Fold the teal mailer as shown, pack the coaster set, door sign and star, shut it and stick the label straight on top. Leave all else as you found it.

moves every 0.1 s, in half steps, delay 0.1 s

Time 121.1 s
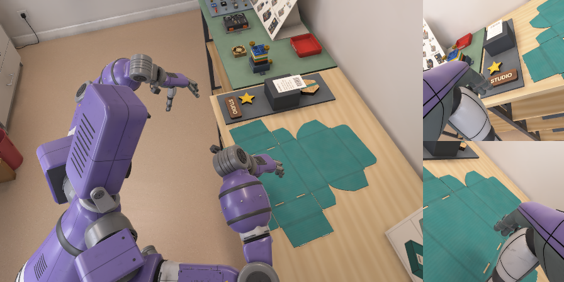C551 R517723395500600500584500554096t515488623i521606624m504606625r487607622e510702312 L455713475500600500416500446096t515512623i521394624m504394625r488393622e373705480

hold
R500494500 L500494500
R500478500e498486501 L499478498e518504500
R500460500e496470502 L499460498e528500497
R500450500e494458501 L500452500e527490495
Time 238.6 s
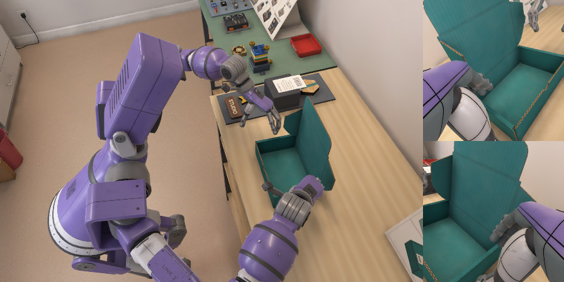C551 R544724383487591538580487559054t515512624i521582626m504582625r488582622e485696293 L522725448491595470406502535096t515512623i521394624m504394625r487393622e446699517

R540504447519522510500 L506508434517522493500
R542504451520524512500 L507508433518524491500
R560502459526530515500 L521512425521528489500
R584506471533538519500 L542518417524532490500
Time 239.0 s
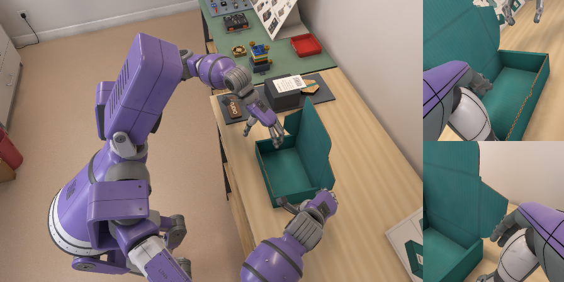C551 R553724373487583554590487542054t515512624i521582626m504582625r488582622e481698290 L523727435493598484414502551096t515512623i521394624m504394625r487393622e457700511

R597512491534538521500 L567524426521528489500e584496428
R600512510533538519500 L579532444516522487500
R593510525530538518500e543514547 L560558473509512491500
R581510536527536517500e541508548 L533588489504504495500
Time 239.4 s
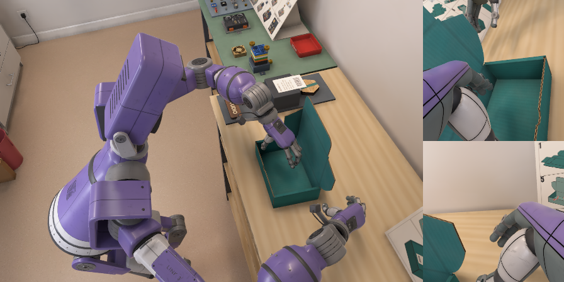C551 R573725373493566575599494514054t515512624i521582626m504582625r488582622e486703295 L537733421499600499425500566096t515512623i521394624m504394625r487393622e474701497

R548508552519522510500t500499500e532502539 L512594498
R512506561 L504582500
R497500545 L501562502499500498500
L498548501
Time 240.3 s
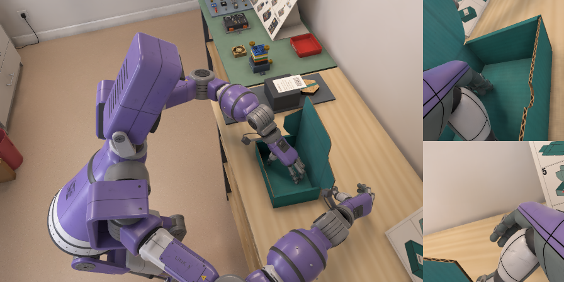C551 R581726384500557582600500500055t515512624i521582626m504582625r488582622e494703304 L540753420503600499426503567096t514513623i521394624m504395624r487393622e473711494

Lm500497501
R504502500
Lt501499500
Lm500496501
R503502501
Lt502497501
Lt502496501m500496501
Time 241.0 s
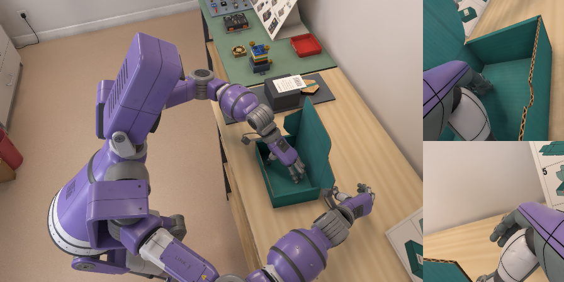C551 R581726384500557582600500501055t515512624i521582626m504582625r488582622e494703305 L540753421503600499426503567096t515513622i521394624m504395625r487393622e473712494

R496502500 L498522501t502495501
R481502499 Lm499495501
R470502498 L498522501
R466502500
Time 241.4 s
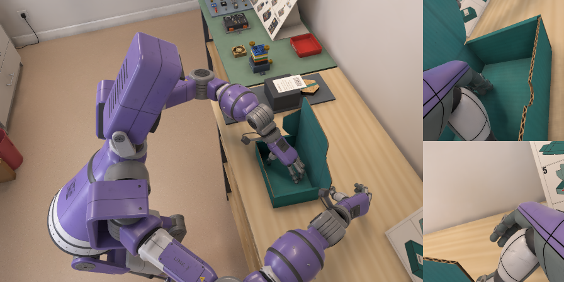C551 R578726384500557582600499500055t515512624i521582626m504582625r488582622e493703303 L540753421503600499426503567096t515511623i521394624m504394625r487393622e473711494

R464500505 Lt502496501
R462500513 Lt501500501i500502501m500499500
R462498522 Lt500496501i500504501m500502500
R463494533 Lt500493501i500505501m500502500
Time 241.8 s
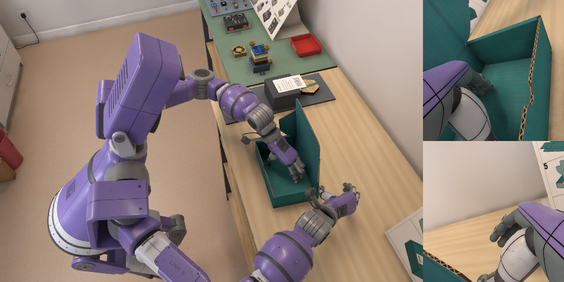C551 R570726386500557582600499500053t514514624i521582626m504582625r488582622e489702298 L540753421503600499426503567096t515512623i521396625m504395625r487393622e473711494

R472492545t502496500 Lt500493502i500502501
R483492554t504495500 Lt500494502i500499500m500500501
R500492559t506493501e528496531 Lt500496502i500498500
R516494555t507494501 Lt500497501i500498499m500500501
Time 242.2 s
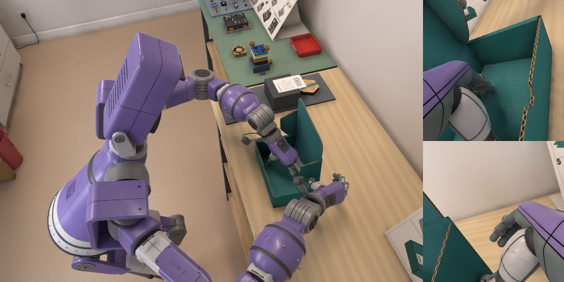C551 R565724395500557582600500501053t512514624i521582626m504582625r488582622e490702299 L540753420503600499426503567096t515511623i521398625m504395625r487393622e473711494

R530498548t506496501 Lt500498501m500499501
R538500537t505499500 Lt501499500i500497499
R537502523500502500500t504501500
R532502513t503503500
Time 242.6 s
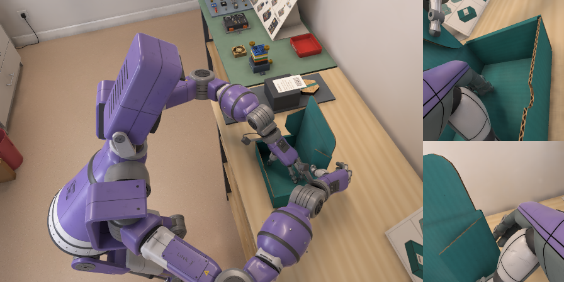C551 R570724403499557582600500501060t516507624i521582626m504582625r488582622e496702307 L540753420503600499426503567096t515511623i521398626m504395624r487393622e473712494

R522502507t503504500 Lt500499500
Rt502506500
Lt500500501
R504502500t501507500
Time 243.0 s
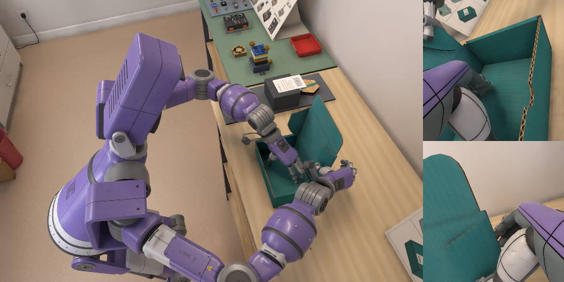C551 R573724405500557582600500501060t517507624i521582626m504582625r488582622e498702310 L540753420503600499426503567096t515512623i521396625m504395625r487393622e473712494

Rt501508500
Rt501508500
Rt501508500
hold
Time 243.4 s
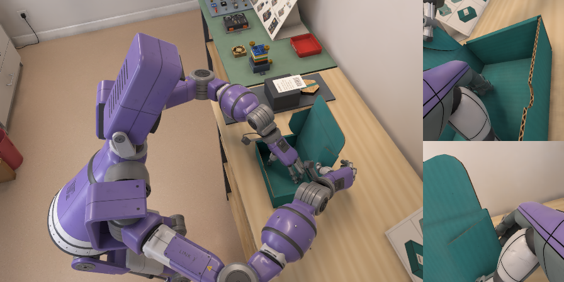C551 R573724405500557582600500500057t516510624i521582626m504582625r488582622e498702310 L540753420503600499426503567096t515512623i521396625m504395625r487393622e473712494

Rt500507500
Rt500507499
Rt500507499
hold
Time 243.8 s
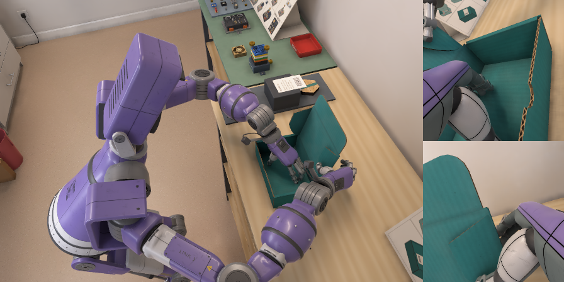C551 R573724405500557582600500500056t516511625i521582626m504582625r488582622e498702310 L540753420503600499426503567096t515512623i521396625m504395625r487393622e473712494

hold
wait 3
R489502488
R462500471
R455500445t500505500
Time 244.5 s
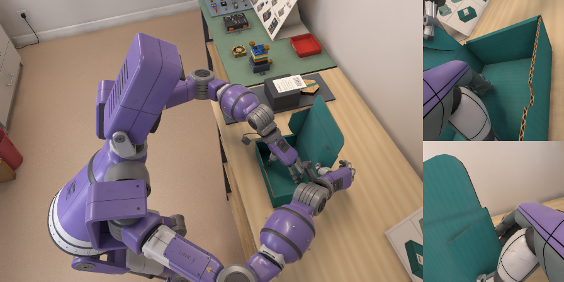C551 R572723404500557582600499500054t516513624i521582626m504582625r488582622e497702309 L540753420503600499426503567096t515512623i521396625m504395625r487393622e473712494

R474502421
R500496410497500499500t499500501i500494500m500494500r500494500e458480447
R518486414493498499500t499497501i500489500m500490500r500490500
R517460434481496494500t500504500i500498500m500499500r500495500
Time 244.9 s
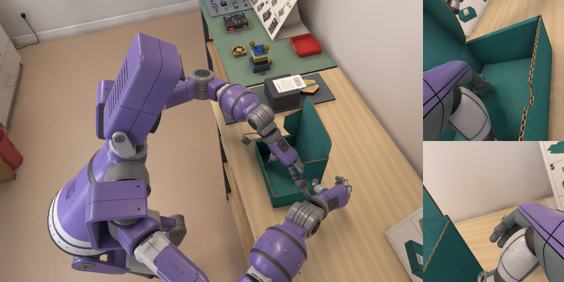C551 R567722387501558581600499500047t515517624i521578626m504578625r488579622e489700297 L540753420503600499426503567096t515512623i521396625m504395625r487393622e473712494

R505430463466492487500t500502500i500499500m500499500
R497406486457492480500t500505500i500497500m500497500r500497500
R494402492455492479500t500501500i500498500m500499500
R492404493453492480500t500506499i500496499m500498499r500497500e517436518
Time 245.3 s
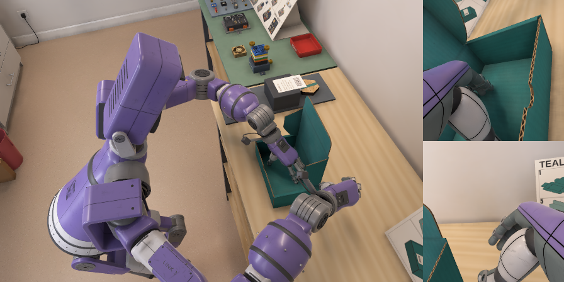C551 R568707379505576565599489506039t515520625i521573626m504574625r488573622e488692295 L540753420503600499426503567096t515512623i521396625m504395625r487393622e473711494

R490400494453490480500t500502500i500498500m500498500
R494424497465492485500t500503500i500497500m500498500
R499464498482496492500t500506499i500496500m500497500
Rt499500500i501500500m500499500
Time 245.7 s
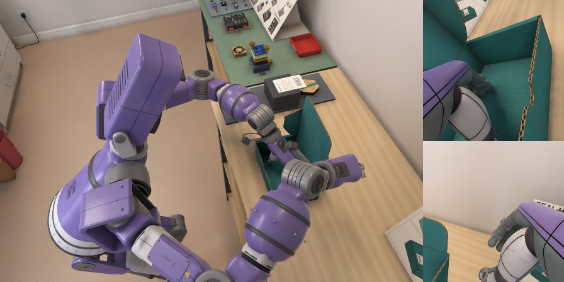C551 R566690377512590541596479517033t515523624i521570625m504572625r488572622e490680299 L540753420503600499426503567096t515512623i521396625m504395625r487393622e473712494

Rt500498500i500502500
hold
Rt500498500i500501500
R504502507499502498500
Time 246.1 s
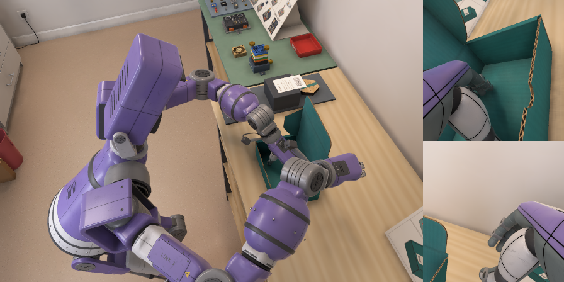C551 R566690377513591540596479517033t515523624i521571625m504571625r488572622e491680300 L540753420503600499426503567096t515512623i521396625m504395625r487393622e473712494

R505502536490504490500
R506504567482506480500t500502500i500497500m500497500r500497500
R502504589481506476500t500503500i500498500m500499500r500496500
R500504593484506479500t501512498i500494499m500497499r500497500e537482562
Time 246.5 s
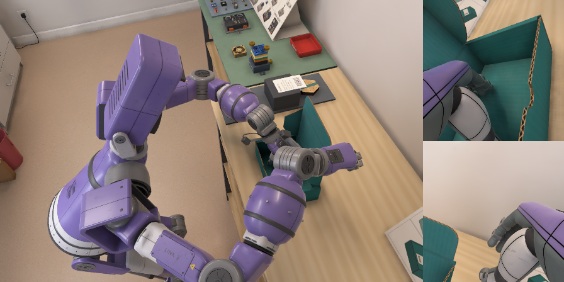C551 R567690384520592534595473516033t515523624i521571625m504571625r488571622e494678304 L540753420503600499426503567096t514512623i521396625m504395625r487393622e473712494

R492506595492504486500t500502500i500498500m500498500e533482562
R487506595499500489500t500505499i500496499m500497500r500495500
R489508560502500490500t499498501i500500501m500499500r500498500
R497502520502500487500t500501501i500497500m500496500r500495500
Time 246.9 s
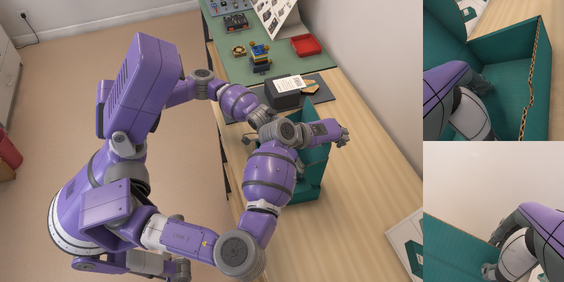C551 R565691405533590527591462516022t515529623i521566625m504567625r488566622e501675317 L540753420503600499426503567096t515512623i521396625m504395625r487393622e473711494

R500504500502500487500t500501501i500497500m500496500r500495500
R501502497502500487500t500504500i500495500m500496500r500495500
R502502499503500485500t500505500i500496500m500496500r500495500
R502504499503500485500i500496500m500496500r500495500
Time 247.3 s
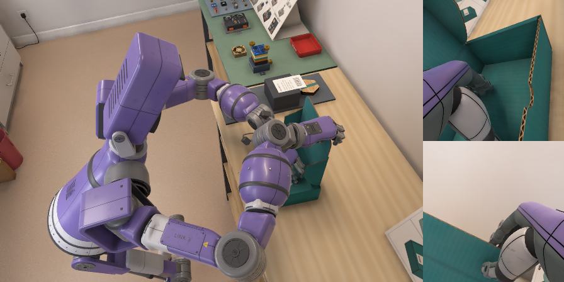C551 R564691406542586528587453515016t515531624i521562625m504563625r488560622e502677318 L540753420503600499426503567096t515512623i521396625m504395625r487393622e473711494

R500506500502500487500t500504500i500495500m500496500r500495500
R500504500501500486500t500504500m500496500r500494500
R497504499504500478500t500504500i500495500m500496500r500495500
R495506498505500468500t499500500i500499500m500495500e495526482 Le501506497
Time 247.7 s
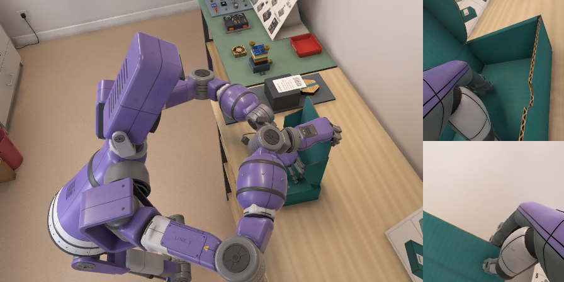C551 R564691406552580530581443514007t515535625i521557626m504558625r487553622e501680316 L540753420503600499426503567096t515512623i521396625m504395625r487393622e473711494

R489508497505500463500m500495500
R485510497507500462500t500500499i500499499m500495500
R483514498508500464500t500510497i499492498m500499499r500498499
R482516496507500462500t502522492i499485495m500497497r501496498
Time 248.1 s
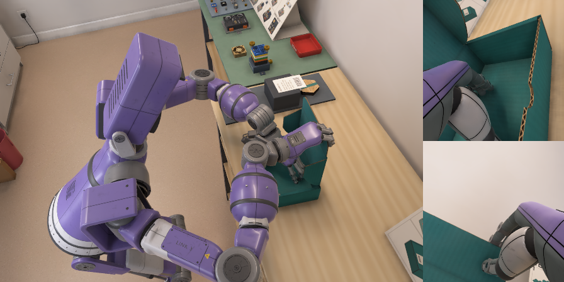C551 R562691405571562533563423511007t516534624i521559626m504553626r487552622e500687312 L540753420503600499426503567096t515512623i521396625m504395625r487393622e473711494

R480520497505500463500t503531487i499479492m500494496r501495498e493544488
R480524497505500463500t503531486i499478490m500493496e494544492
R483530498506500465500i497479491e494548497
R484534500506500465500i494483493r501495497
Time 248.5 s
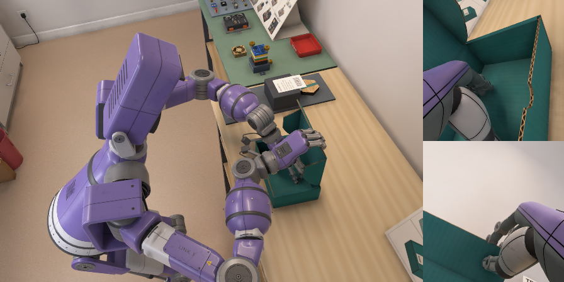C551 R557693404584540536540409507000t517538624i526553624m504552624r488551622e499696310 L540753420503600499426503567096t514512623i521396625m504395625r487393622e473712494

R486538499505500468500i495486494m501494497r501495497
R489542497505500470500t503526488i499484493m501492496r501493497
R495548498505500475500
R503552501504502478500e498538513
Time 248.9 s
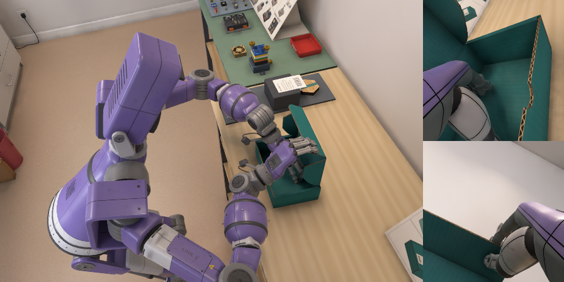C551 R553698404591518538518402503000t516542623i520554625m503554624r487553622e497706310 L540753420503600499426503567096t514512623i521396625m504395625r487393622e473711494

R507552501503502480500e500532516
R512546501503500485500e500526513
R512532501502500492500i501487495r501491496
hold
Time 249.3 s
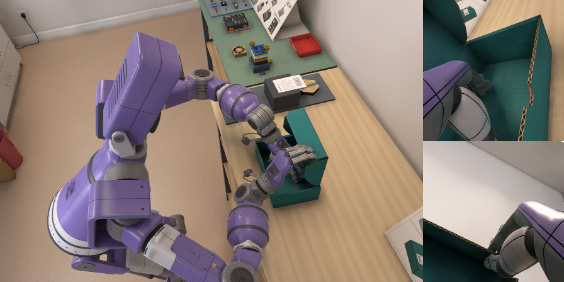C551 R553705404593503537503400501000t515540624i519552624m503553624r487553622e497712313 L540753420503600499426503567096t514511623i521396625m504395625r487393622e473711494

R507516501
hold
hold
R507510501499500507500t502521491i499492496m501493497r502493497
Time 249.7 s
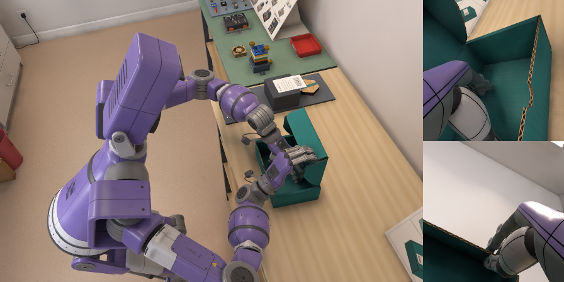C551 R553705404593501537501400501000t515539624i521552624m503553624r486553622e497713313 L540753420503600499426503567096t514511623i521396625m504395625r487393622e473711494

R506496499498500517500t501507498i500497499m501498499r501498499
R504480498496500527500t500499500i500501500m500501500r500501500
R504468500495500534500t500499500i500501500m500502500
R509464500496500539500t500499499i500502500m499502500r499502500
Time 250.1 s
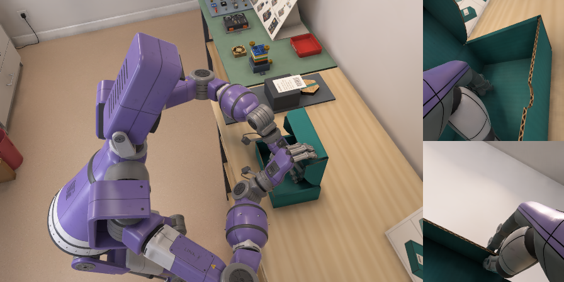C551 R553702404592513537513401503001t515538624i521553625m504554624r487554622e497711312 L540753420503600499426503567096t514512623i521396625m504395625r487393622e473711494

R510466502494500540500t500498500i500502500m499503500r500503500e507448492
R507470496493500538500t500495500i500506500m500506500r500507500e504444486
R499472473494500531500t500489500i500513500m500511501r501513500e489452470
R493476445496498522500t500488500i500513500m501512501r501510499e465460444
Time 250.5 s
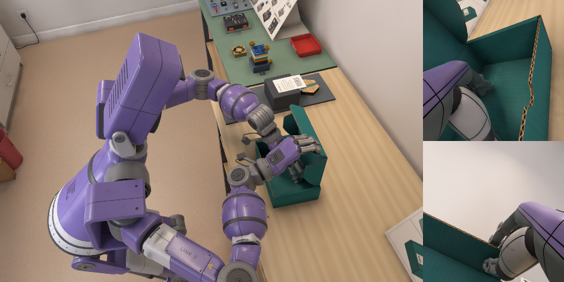C551 R554696403585539536539408507010t515534624i521558625m503559624r486559622e498701309 L540753420503600499426503567096t515512623i521396625m504395625r487393622e473712494

R495486426496496522500i500509501r501509499e446464424
R502498418497494524500e433468420
R511514410495490530500
R519528408495486534500t500498500i500502500m500502500r500502500
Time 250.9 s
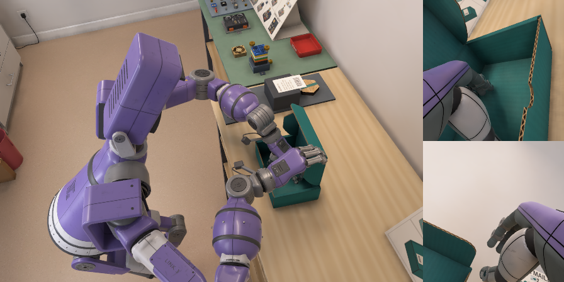C551 R552694388576554537554416511031t515524624i521570626m504570625r488570621e487693295 L540753420503600499426503567096t515512623i521396625m504395625r487393622e473712494

R523536411498482539500t500493500i500507499m500507500r500507500
R521542421499480541500t500487500i500513499m500513500r500512500
R517538443503480539500t500484500i500516500m500516500r500514500e457476475 Le499506498
R513532464504482537500t500482500i500517500m500517500r500516500
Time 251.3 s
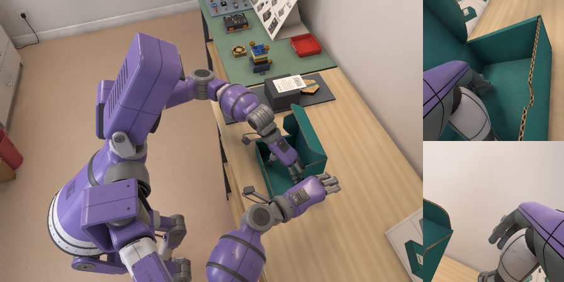C551 R555703370552573545573435521050t515515624i521580625m504580625r488580622e471689282 L540753420503600499426503567096t515512623i521396625m504395625r487393622e473712494

R511530474504482534500t500483500i500517500m500517500r500518500
R512532476503484532500t501486500i499514500m500517500r500517500
R514532475502484533500t500487499i499509500m500513500r500510500
R512532476502484533500t500492499i500505499r500507500
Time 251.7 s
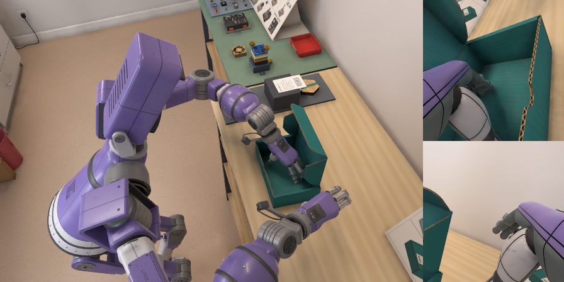C551 R557709364528581552583453528093t515494624i521601625m504602626r487602622e468685281 L540753420503600499426503567096t515512623i521396625m504395625r487393622e473712494

R507526483503484528500i500503499e515512508 Le501504497
R503516494
hold
hold
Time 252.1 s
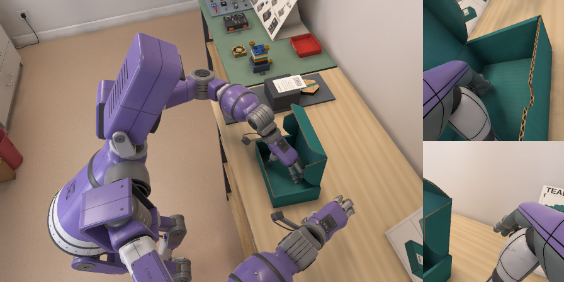C551 R557714361511583555587466535096t515488623i521603625m504606626r487607622e471686283 L540753420503600499426503567096t515512623i521396625m504395625r487393622e473711494

hold
hold
L496478502
L495432503
L496396500t501501500i500498499e512444505
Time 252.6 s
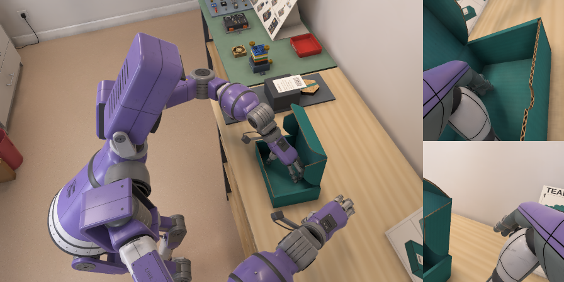C551 R557714361511583555587466535096t515488623i521603625m504606626r487607622e471686283 L540750421501600500426501567096t515511623i521396625m504394625r487393622e473711494

L486394503
L459420517501494502500
L433450536501486502500
L422470557500484500500
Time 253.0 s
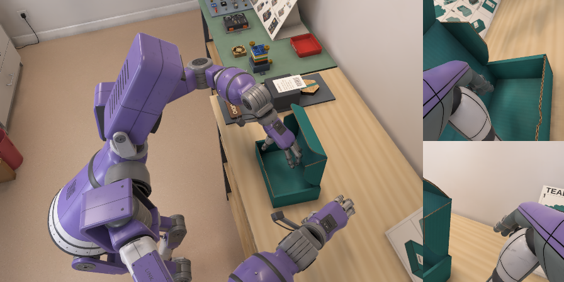C551 R557714361511583555587465535096t515488623i521603625m504606626r487607622e471686283 L534731423500600500424500565096t515512623i521398625m504394625r487393622e474701497

L428482572500484500500
L448490589499488503500
L465494600499492503500e416488556
L477494605501494502500e415486550
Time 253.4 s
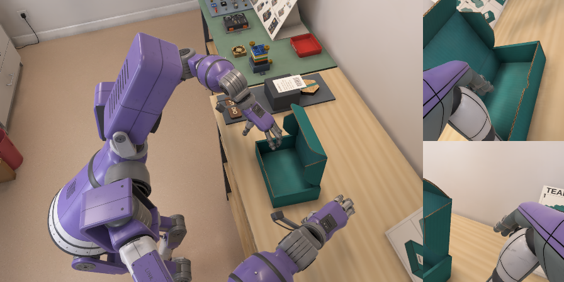C551 R557714361511583555587465535096t515488623i521603625m504606626r487607622e471686283 L521727439500600500418501557096t515512623i521398626m504394625r487393622e459698510

L480492608500494500500e414484543
L482482602500494500500
L483474591
L491478559
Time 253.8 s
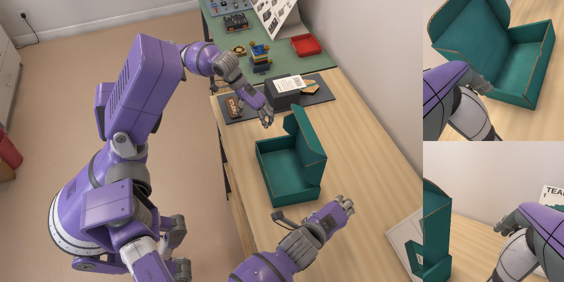C551 R557714361511583555587466535096t515488623i521603625m504606626r487607622e471687283 L517725459501600500415501553096t515512623i521398626m504394625r487393622e442695519

hold
hold
hold
L498500501
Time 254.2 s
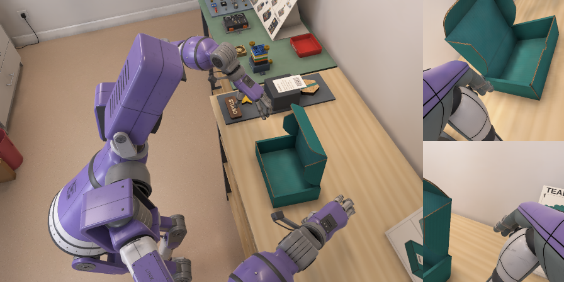C551 R557714361511583555587465535096t515488623i521603625m504606626r487607622e471687283 L516722466501600500415500553096t515512623i521398626m504394625r487393622e437694521

L498500501
R498500501
R497498499
hold
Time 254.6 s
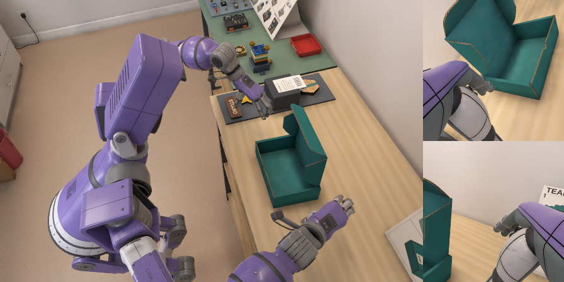C551 R557714362511583555587465535096t515488623i521603625m504606626r487607622e471687283 L516722466500600500415500553096t515512623i521398626m504394625r487393622e437694521

hold
hold
B503503500
B510509500
R502502504 B520517500
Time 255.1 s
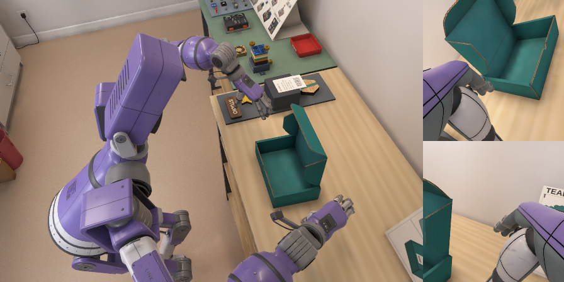C551 R557713361511583555587465535096t515488623i521603625m504606626r487607622e471686283 L516722466500600500415500553096t515512623i521398626m504394625r487393622e437694521

B528524500
B529525500
B524521500
B514512500
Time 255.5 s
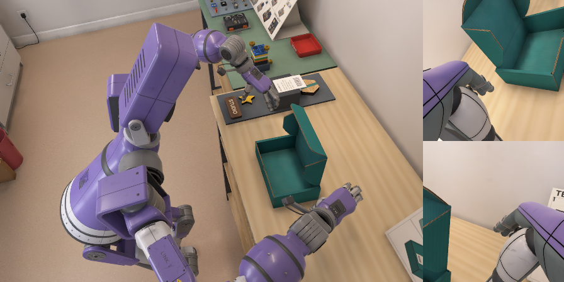C551 R566714372511583555587466535096t515488623i521603625m504606626r487607622e479687293 L525722477500600500415500553096t515512623i521398626m504394625r487393622e446694531

hold
B500500500
hold
B502501500
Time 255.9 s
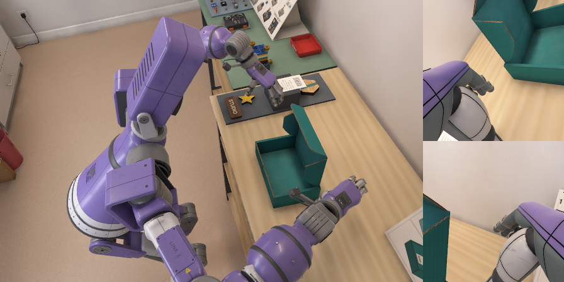C551 R569713376511583555587465535096t515488623i521603625m504606626r487607622e483686297 L527722480500600500415500553096t515512623i521398626m504394625r487393622e449694535

B503503500
B504504499
B504504499
B505504500
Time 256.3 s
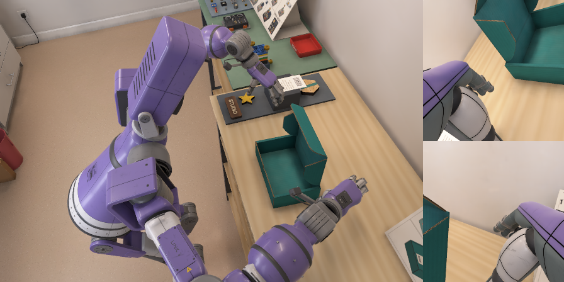C551 R570714377511583555587465535096t515488623i521603625m504606626r487607622e483687298 L528722481500600500415500553096t515512623i521398626m504394625r487393622e450694536

B506505501
B506505500
B506505500
B507506500
